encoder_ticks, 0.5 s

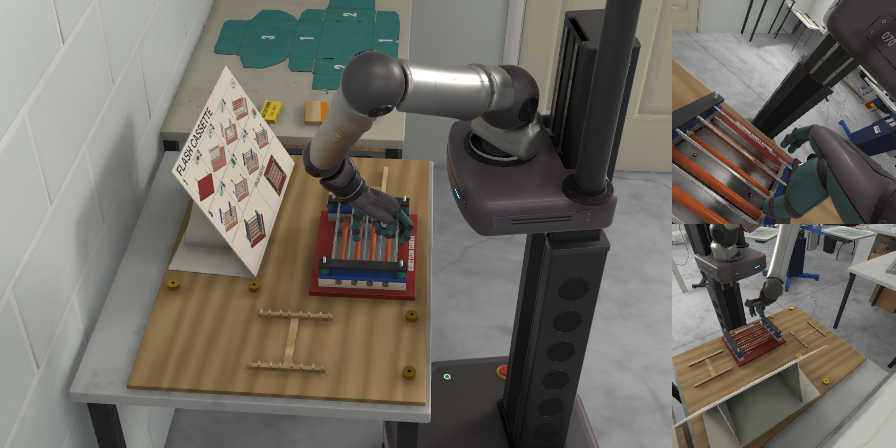R joints -33 65 -43 118 -134 -61 -40, 283 -33 119, 1 0 -100, -100 9 -1, 75, tips 15 2 124, 24 92 125, 6 92 126, -10 41 65, -22 40 59. Torso joints 800. Base. Camera 482 1424 1345, -6 -77 -63, -100 9 -1
1669,2788,1564,3393,528,1354,1593,75,15,2,124,24,92,125,6,92,126,-10,41,65,-22,40,59,800,0,0,2048

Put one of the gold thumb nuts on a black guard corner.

1465,2772,1681,3422,603,1404,1716,75,15,2,124,24,92,125,6,92,126,-10,41,66,-21,40,59,800,0,0,2048
